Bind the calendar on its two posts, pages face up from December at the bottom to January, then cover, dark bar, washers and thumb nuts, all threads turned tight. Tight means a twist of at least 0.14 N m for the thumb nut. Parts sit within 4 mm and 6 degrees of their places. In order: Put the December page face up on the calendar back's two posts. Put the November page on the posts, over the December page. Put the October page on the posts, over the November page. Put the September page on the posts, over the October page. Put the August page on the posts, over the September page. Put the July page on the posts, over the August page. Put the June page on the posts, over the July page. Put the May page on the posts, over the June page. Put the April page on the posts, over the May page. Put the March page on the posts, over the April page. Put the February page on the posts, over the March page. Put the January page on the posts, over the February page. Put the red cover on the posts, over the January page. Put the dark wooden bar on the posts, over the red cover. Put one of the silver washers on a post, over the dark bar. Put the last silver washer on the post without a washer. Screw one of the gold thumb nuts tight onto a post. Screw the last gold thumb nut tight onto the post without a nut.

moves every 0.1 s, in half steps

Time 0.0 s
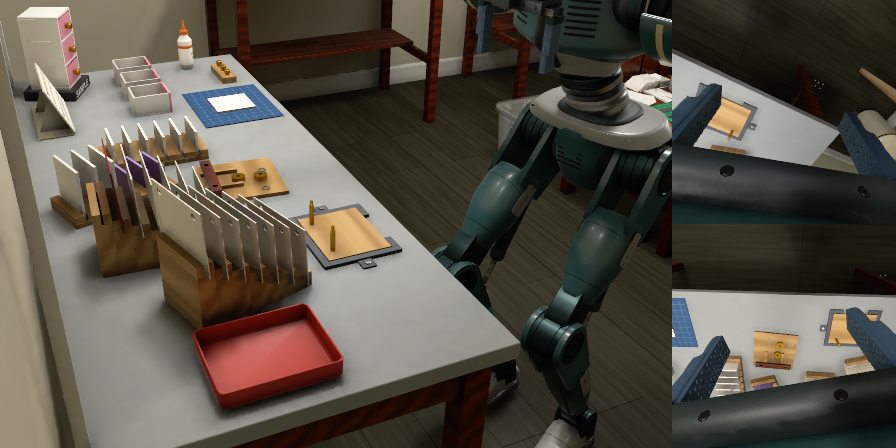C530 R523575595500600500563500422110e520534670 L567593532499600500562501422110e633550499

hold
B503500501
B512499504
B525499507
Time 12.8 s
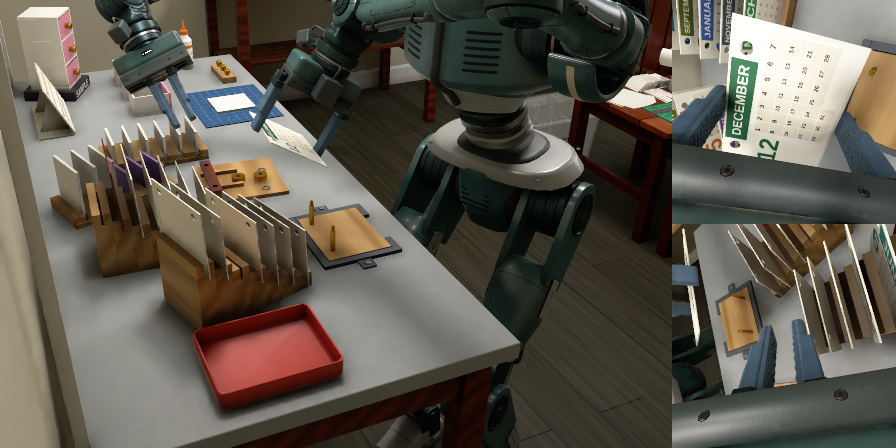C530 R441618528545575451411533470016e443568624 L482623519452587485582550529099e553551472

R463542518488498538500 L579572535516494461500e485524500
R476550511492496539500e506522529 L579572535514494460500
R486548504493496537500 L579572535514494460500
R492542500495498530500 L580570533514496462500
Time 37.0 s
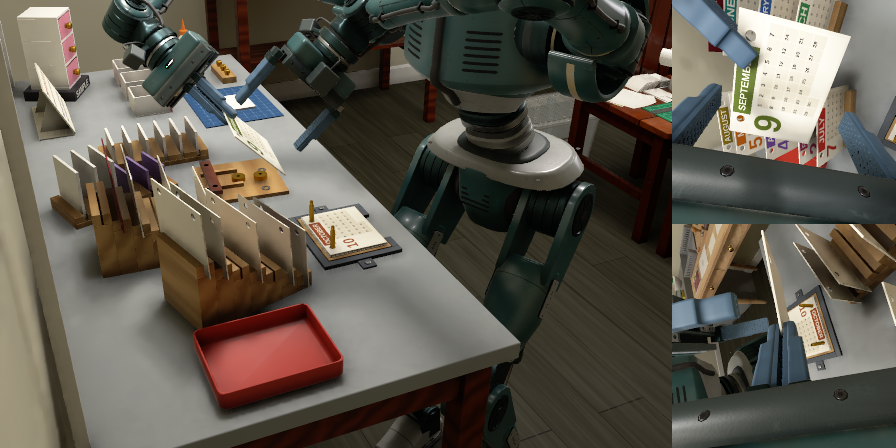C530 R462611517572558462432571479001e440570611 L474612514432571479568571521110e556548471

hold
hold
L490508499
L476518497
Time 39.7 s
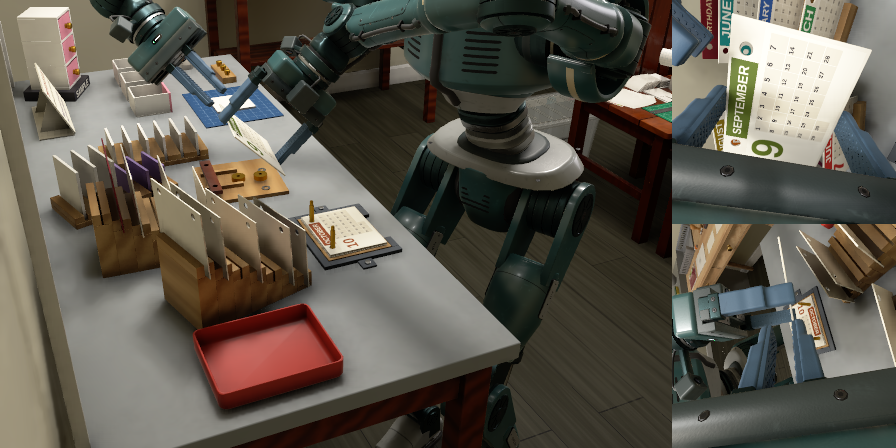C530 R457603520570560462430567475016e441567613 L467618513432570479567571520099e551554472

R478464464480488530500 L528482511507498483500
R475494438482486532500 L550494520512496474500e514476502
R472514420482484532500 L571528528514496467500e506490502
R468522415482484532500 L582558534514496462500
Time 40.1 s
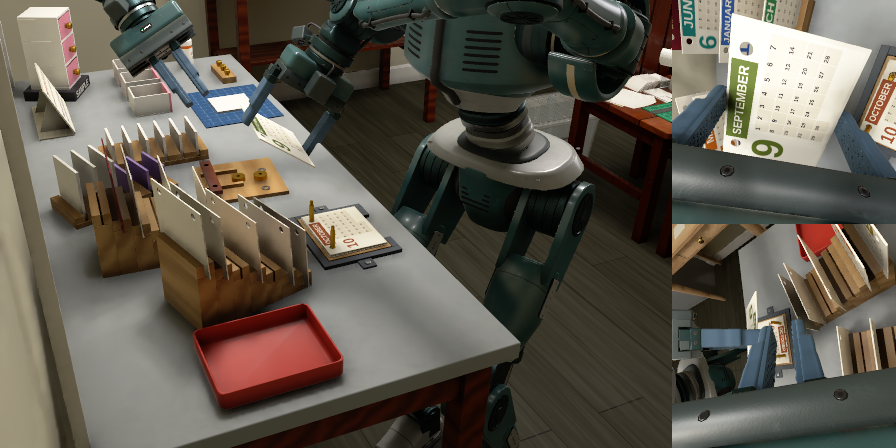C530 R451600506559570459420543458016e441563603 L479620518448584484579555527099e553550473

R466524412482484532500 L587568537514494460500
R468524413484484533500 L587566537514494460500
R468524413486482533500 L587564537514494462500
R470528420485482535500 L584566534514494462500
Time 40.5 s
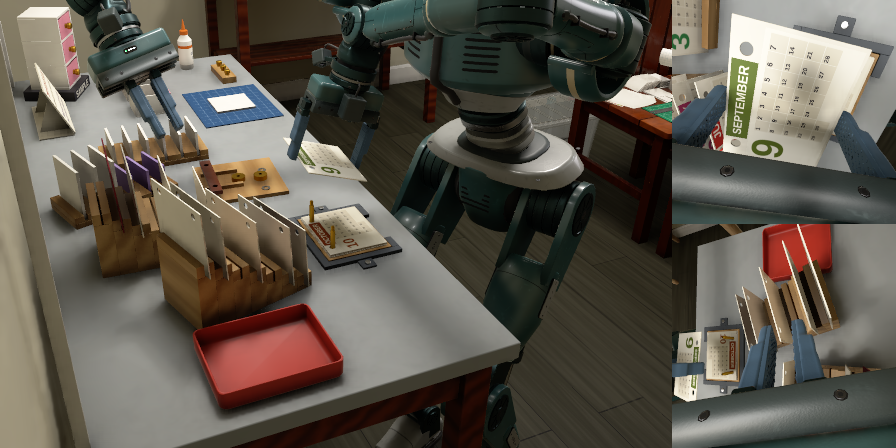C530 R444605488547577457419518444016e443564585 L497634526473596491589528535099e551555472

R473538431487482534500 L576570532514494462500
R479540454489486528500 L557572524513496464500
R488530477493490517500e508502481 L531572514510496468500
R495516494497496510500e503496499 L513556506507496477500
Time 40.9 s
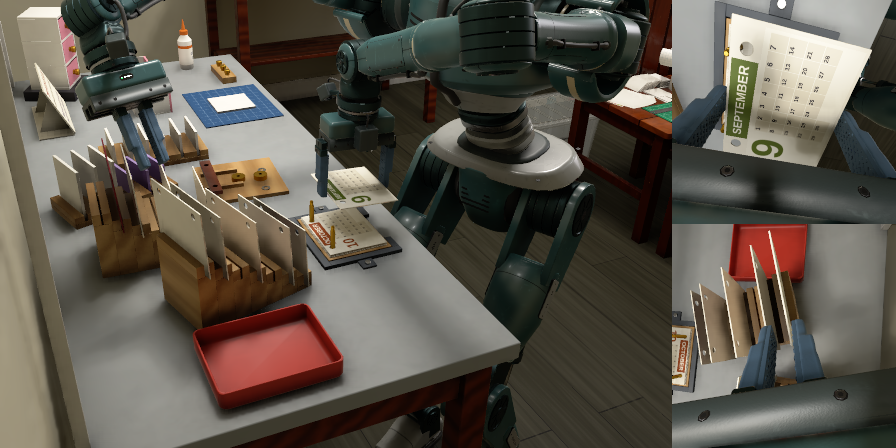C530 R441612480538582456423501436016e445566575 L506647530495600498592505539099e547566472

R500504500 L503528503
L501506498501500498500
hold
hold
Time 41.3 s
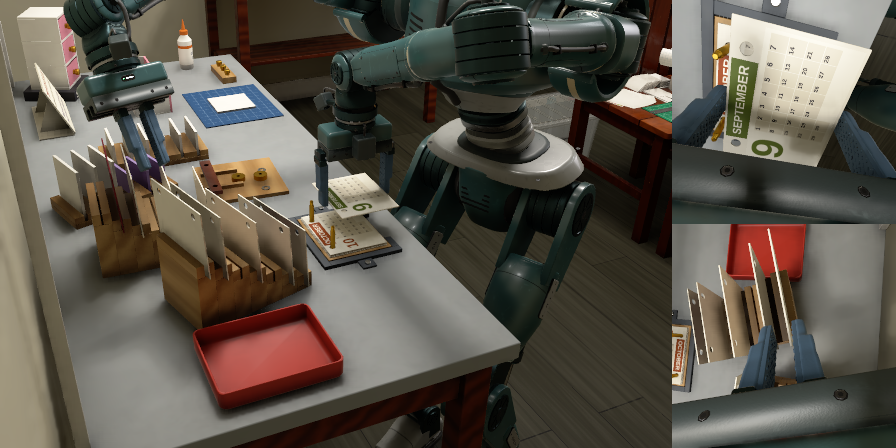C530 R441613480536582456423500436016e445566576 L507651530500600500592500540099e545568472

hold
R507516490 L490504486
R514532481 L479508475
R520542477 L476510470
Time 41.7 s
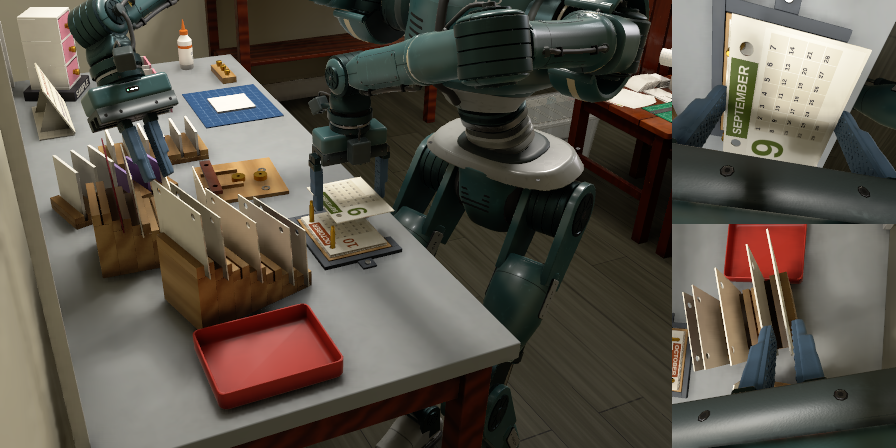C530 R442616478536582456423500436016e446567574 L505652527500600500592500540099e546569471

R520538481 L481508473
R516528488 L490510484
R509514492500500500484 L495512494
L498518499
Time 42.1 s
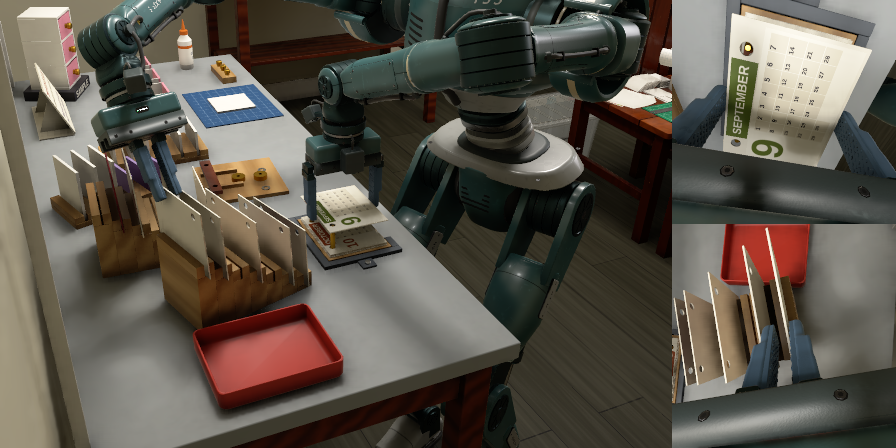C530 R446622475537582456423500436008e446570572 L502654524500600500592500540099e546571470

L499520502e494504505
L499518502
L500512500
hold
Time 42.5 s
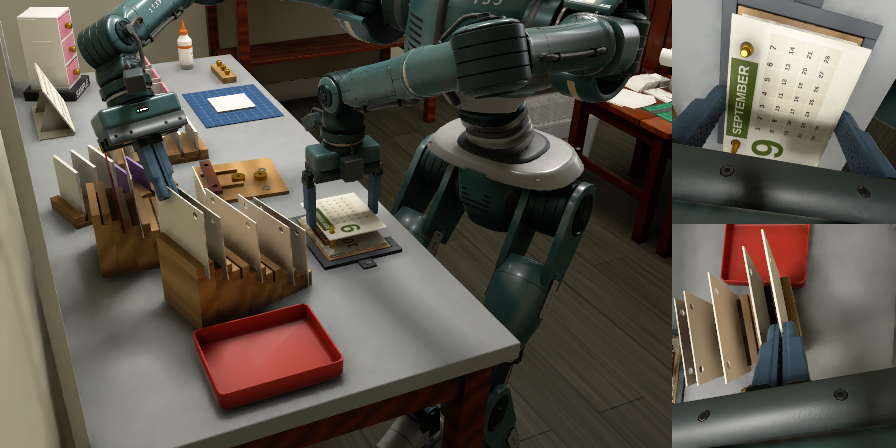C530 R446622475537582456423500436001e446570572 L502658524500600500592500540099e545572471

hold
hold
L500510500
L500522500
L500526500
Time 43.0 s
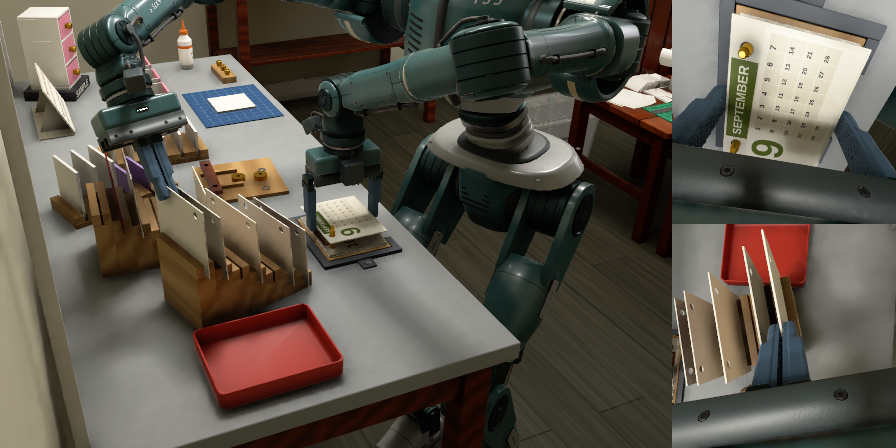C530 R446622475537582456423500436001e446570572 L502660524500600500592500540099e545574471

L500520500500500500511
L500510500
hold
hold
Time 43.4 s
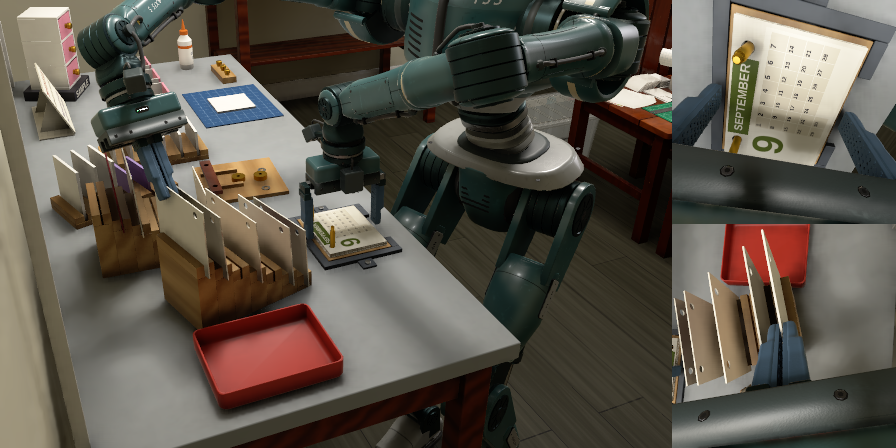C530 R446622475537582456423500436001e446570572 L502662524500600500592500540110e544575471

L500496500
R500490500 L500480500
R500476500 L500460500
R500448500 L498432499499500504500
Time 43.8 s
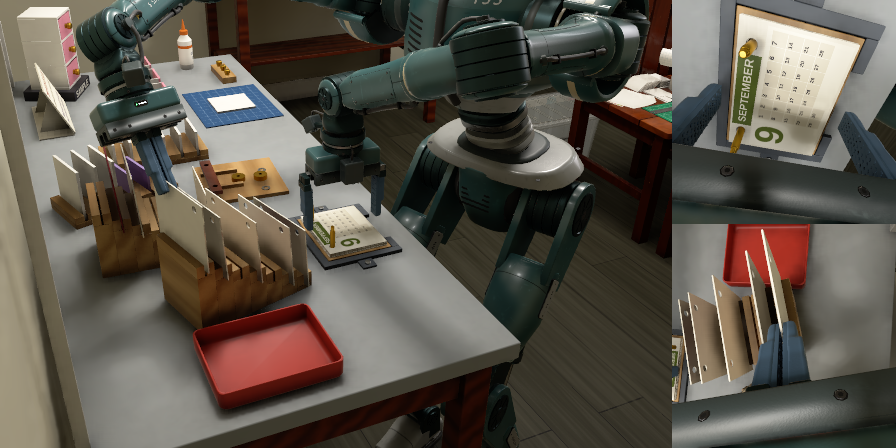C530 R446618475537582456423500436001e446569572 L502657524500600500592500540110e545573471

R500426500 L496410499497502510500
R500404500 L489394495492504520500
R503398503501500498500e516456495 L480388492489504530500
R507408513502504494500e510458507 L468386488489504536500e539422502
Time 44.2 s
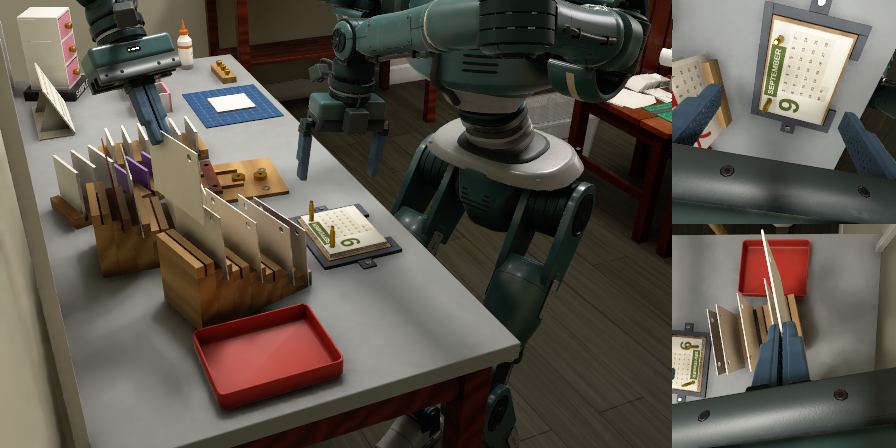C530 R446599476537582456423501436001e449561571 L499634523483598494591518537110e551560469

R511434526504508489500e501468523 L459388485488506538500
R516468545506512479500 L452388485486506538500
R522498557508514473500 L452386485487506536500
R526516566511516470500 L453384483487504536500
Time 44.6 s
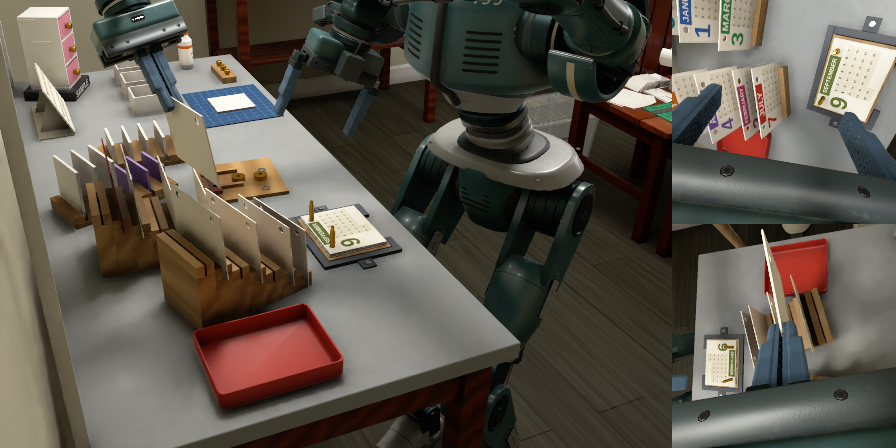C530 R450594485545578456419516444001e447558580 L490611520457589487584545531110e559547470

R528526571514518469500 L457394485486504538500
R529530574514518467500 L464440487484504537500
R529532574517516465500e484518572 L471492491485504535500
R528532573517516465500 L471536491490504524500
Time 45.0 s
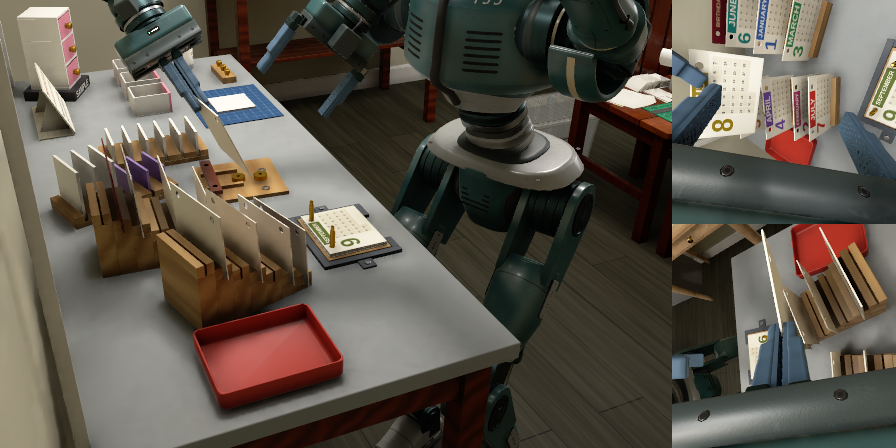C530 R455599499556571458419538456001e442561596 L483600517438575480572566523110e563541471

R528530571518514468500 L468554490496504513500e475524501
R529532574520514469500 L464554489498502506500
R527532569520514469500 L466542489
R518536550520512470500 L475528492
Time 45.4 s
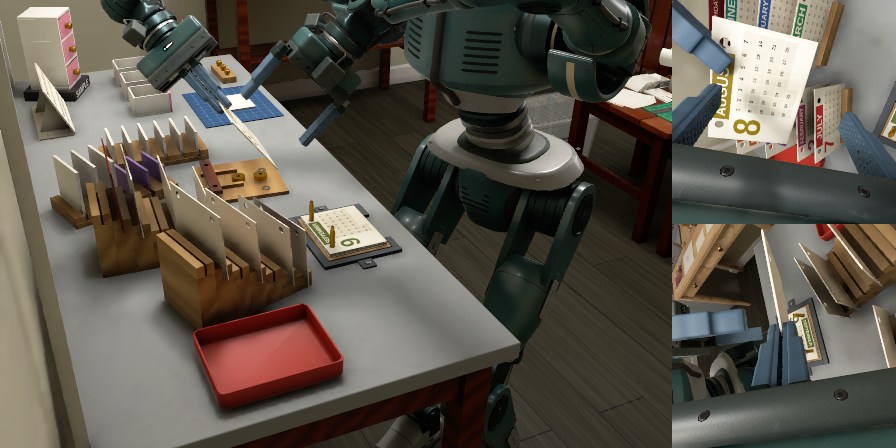C530 R461606515568562461427563473001e440566609 L475611515433571479568570521110e558547471

R511540524516508476500 L487514496
R506530508510504486500 L496506499
hold
L500500500
hold
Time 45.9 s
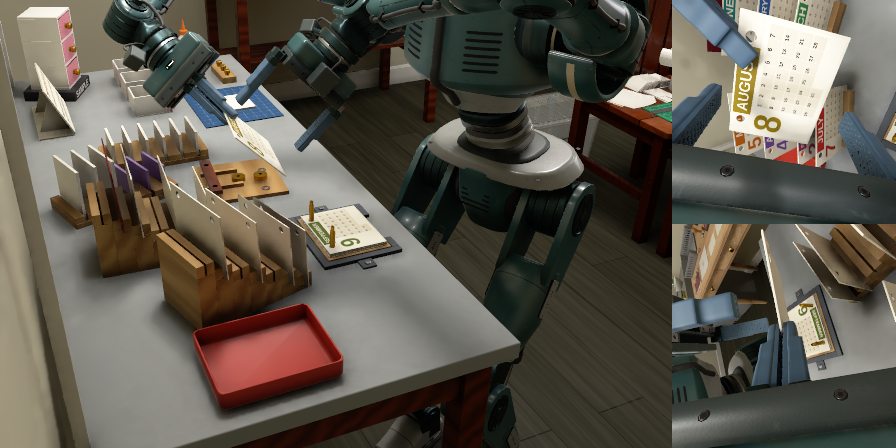C530 R462611517572558462433571480001e440570611 L474612515433571479568570521110e556548471

L498502499
L488508498
L476518497
L468526494
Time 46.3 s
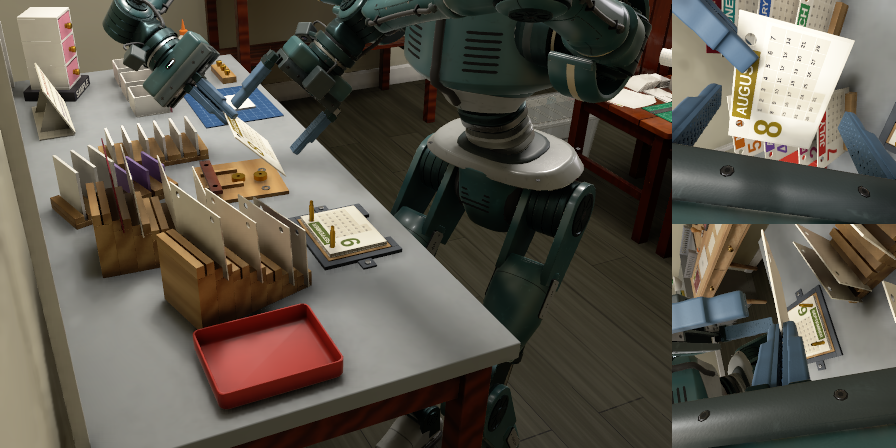C530 R462611517572558462432571479001e440570611 L472614514433571479568570521110e555550472

L467530492497502501500
L479522494
L490510497
L496502499
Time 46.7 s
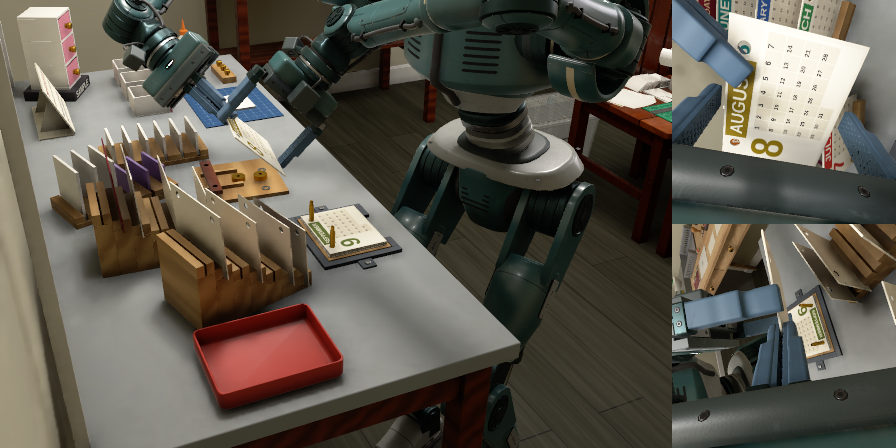C530 R462611517572558462432571479001e440570611 L467618513432570479568571520110e552553472

hold
L500500500
L500500500502500501485
hold
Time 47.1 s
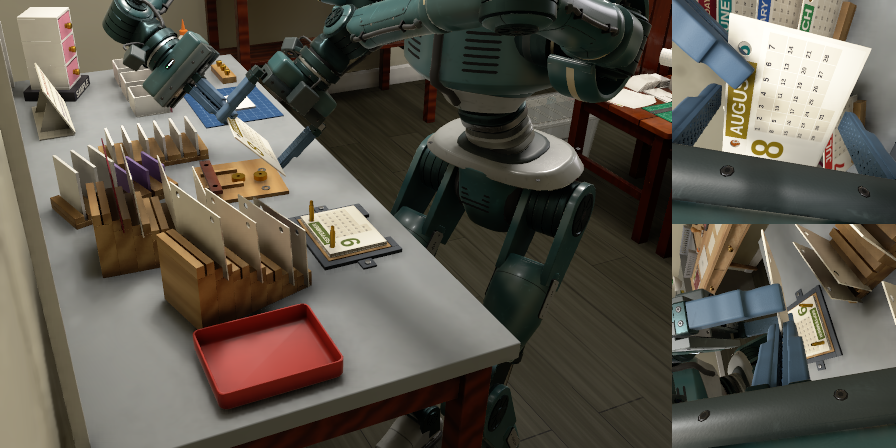C530 R462611517572558462432571479001e440570611 L467618513432570480568571520110e552553472

L500500500
hold
hold
hold
R498500499500500500515 L502500501500500500494
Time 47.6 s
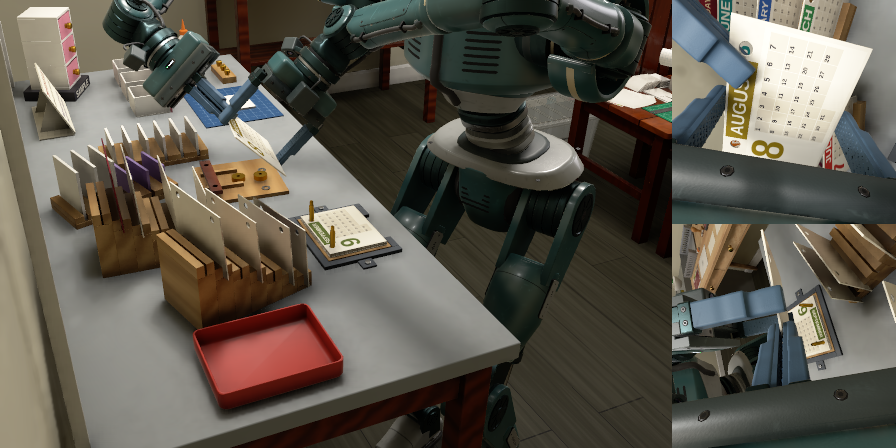C530 R462611517572558463432571479001e440570611 L467618513432570480567571520099e552553472

hold
hold
hold
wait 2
R492492506
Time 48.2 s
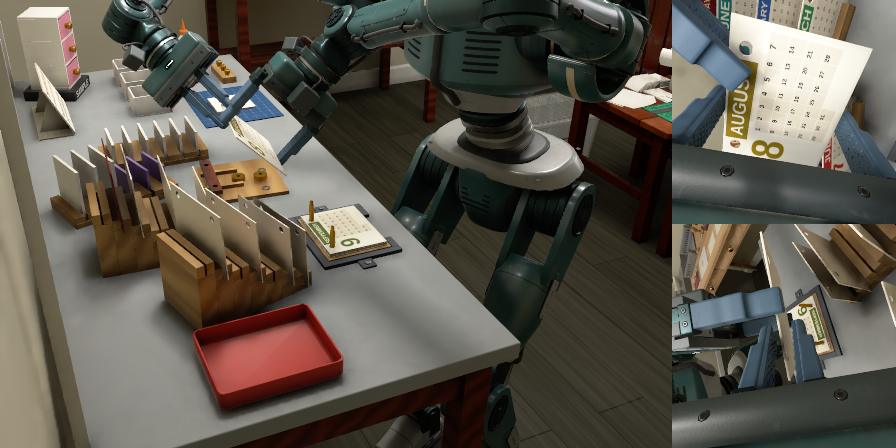C530 R462611517572558463432571479016e440570611 L467618513432570480567571520099e552553472

R477480514
R468460515494498505500
R474444511489494515500e507476513
R489452501484490524500e507474511 L509504505501498496500
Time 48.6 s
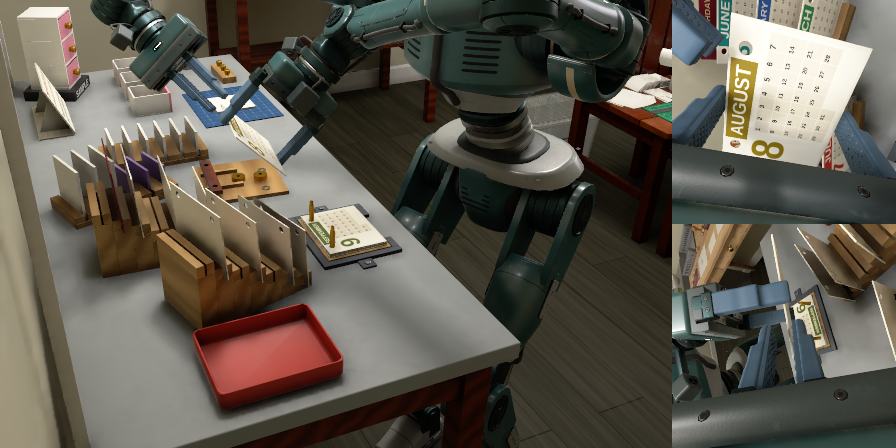C530 R457604520570560462430567476016e441568613 L467618513432570480568571520099e552553472

R507480490480488530500e506480508 L526514512504498489500
R521520479480486531500 L548526521508498480500
R532550472482484532500 L570538530511496470500
R537566468482484532500 L585544537514494462500e500500500
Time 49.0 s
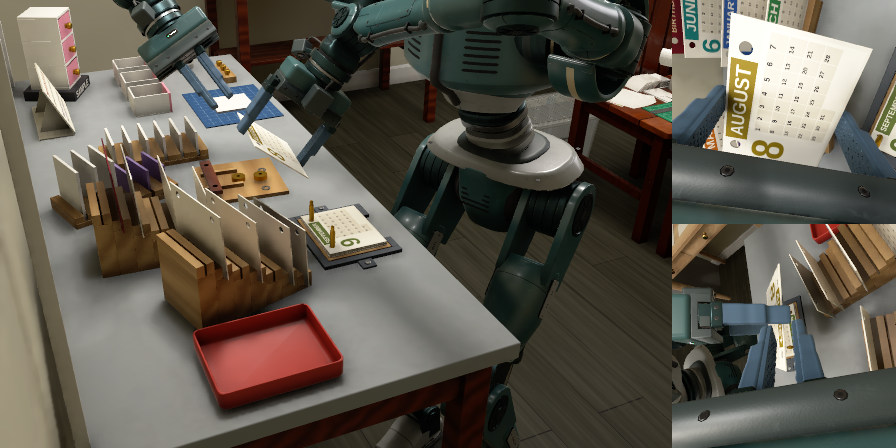C530 R460606516560569459420546460016e441565613 L476623517442580482576560525099e552553472

R538570466484484533500 L589546538514494460500e497502501
R535570467484482533500 L589546538514496460500e496508499
R535570467486482533500 L589546538516496463500
R534572471486482533500 L583550536514494462500
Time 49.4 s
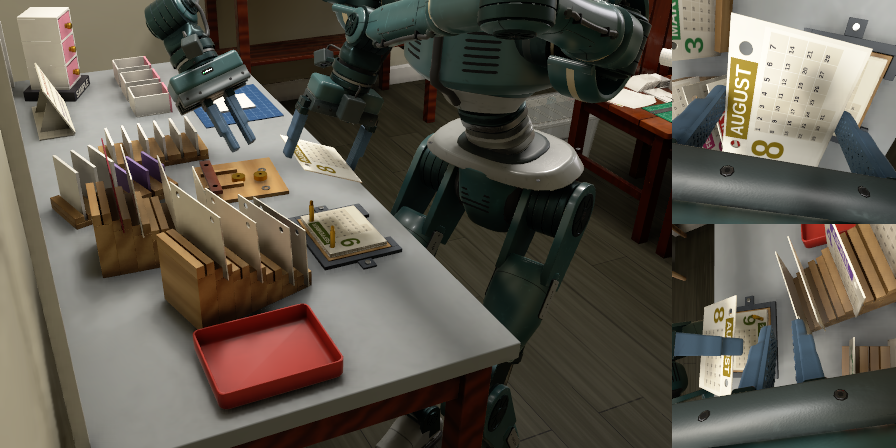C530 R468620509548577457419521446016e440566607 L495633525467594490588534533099e551555472

R527572475486482533500 L570554530512492462500
R517562484489484528500e501496469 L552564522512494462500
R507540492495490517500 L530570511513494466500
R501518498498496508500 L513560504510496474500
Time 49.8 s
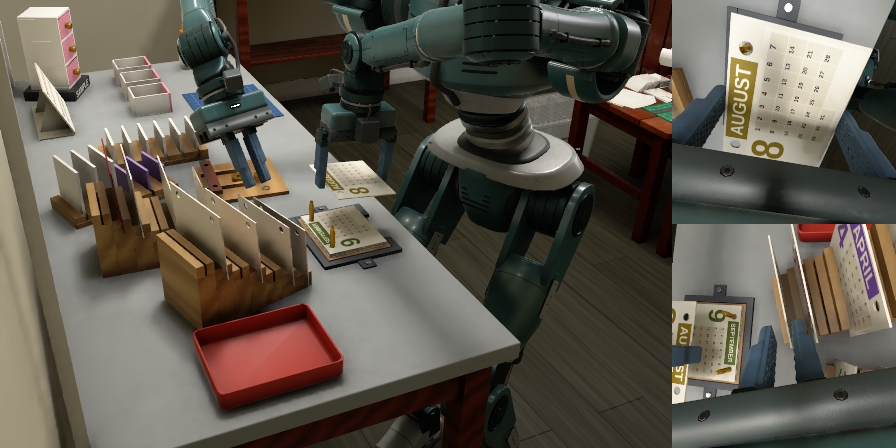C530 R472633505537582456423501436016e440566601 L506646530493600498592507539099e547564472

L503536503504498487500
R499502502 L502514501502500494500
R500500500 L500504500
L500500500500500500500
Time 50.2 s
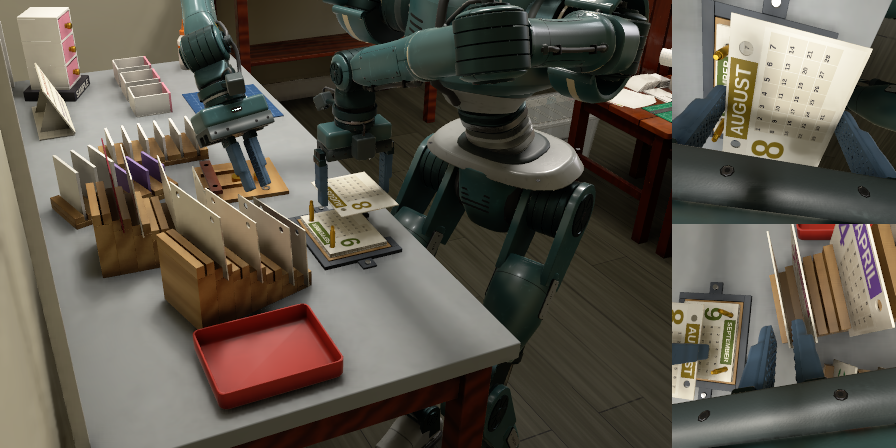C530 R472634506537582456423500436016e440566601 L507651530500600500592500540099e545568472

hold
hold
R507516492 L490504486
R515534484 L481510473
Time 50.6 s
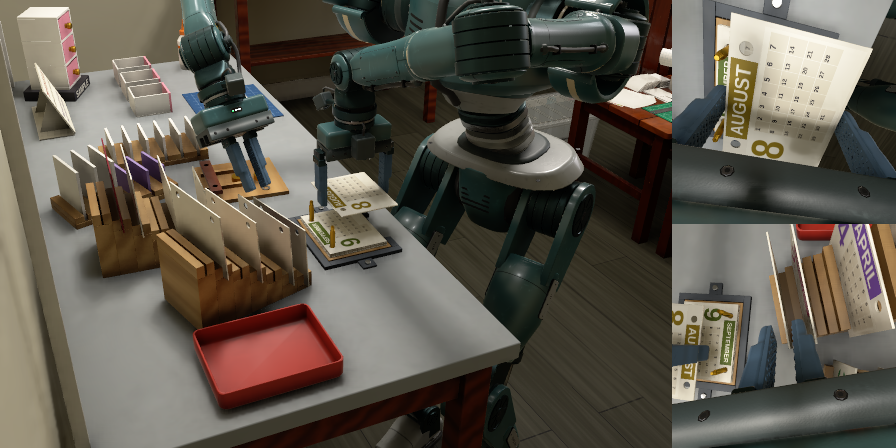C530 R472635505537582456423500436016e440567600 L506651529500600500592500540099e545569472

R520544481 L478512468
R520540481 L481510473
R514526488 L488510484
R506514494499500502484 L495512494
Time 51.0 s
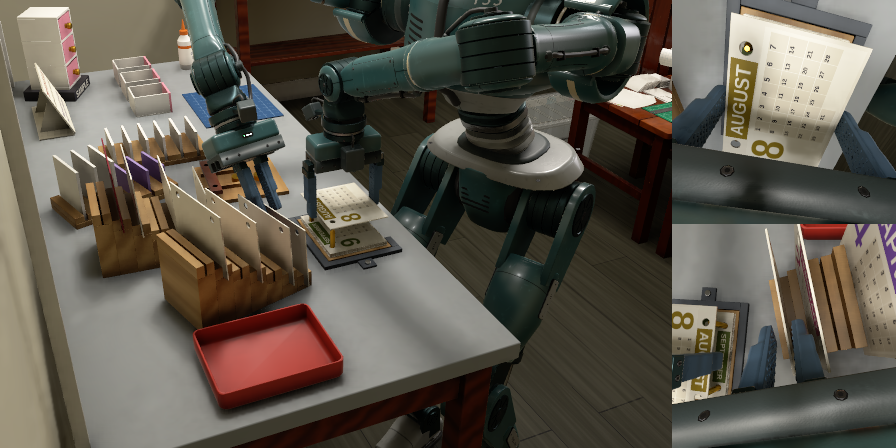C530 R476642501537582456423500436016e440569594 L502653524500600500592500540099e547571470

L500518500
R501500498500500500500 L499522502
R500500500 L500518500
L500510500
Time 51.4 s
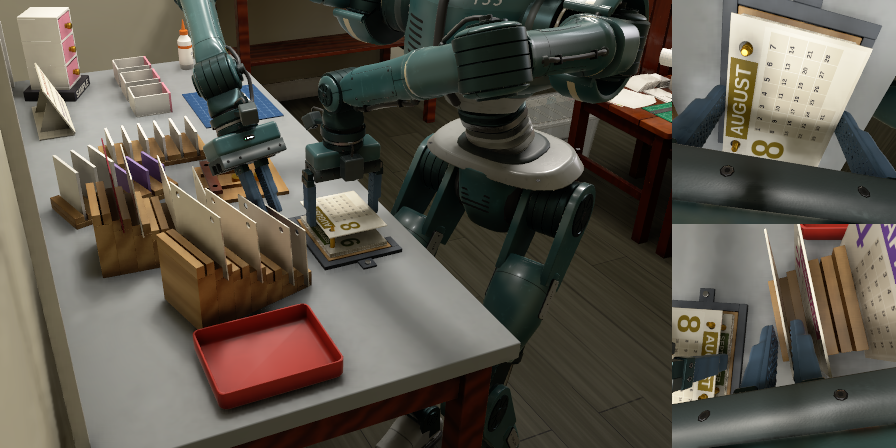C530 R477643501537582456423500436010e440569593 L502657524500600500592500540099e546573470

hold
L500502500
hold
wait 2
L500512500
